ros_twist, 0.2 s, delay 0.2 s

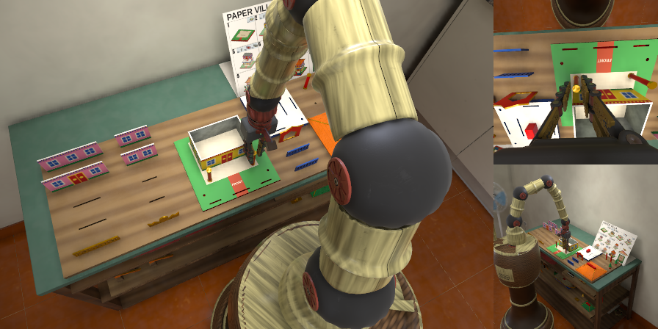R 400 -272 88, 0 0 -100, 42 91 0, 24. Base. Camera 120 173 984, 27 -39 -88, -76 -65 6

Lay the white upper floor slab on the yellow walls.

twist: {linear: {x: 0.004, y: -0.001, z: 0.031}, angular: {x: -0.03, y: 0.00, z: 0.00}}
gripper: {position: 0.072}
cmd_vel: {linear: {x: 0.000, y: 0.000}, angular: {z: 0.00}}
